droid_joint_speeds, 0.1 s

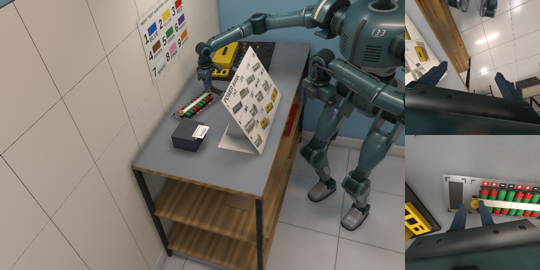R joints 66 60 -69 56 80 -84 51, 506 -534 60, 0 0 -100, 84 55 0, 29. L joints 87 26 -75 106 91 -104 79, 411 67 222, 0 0 -100, 0 100 0, 110. Torso joints 414. Base. Camera 1204 698 1044, -33 -66 -68, -83 55 -13

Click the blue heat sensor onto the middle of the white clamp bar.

[0.02, 0.98, -0.52, 1.05, 0.31, 0.34, 1.00, 0.74, 0.00, 0.00, 0.00, -0.01, 0.01, 0.00, -0.01, 0.00, -0.004, 0.000, 0.000, 0.00]
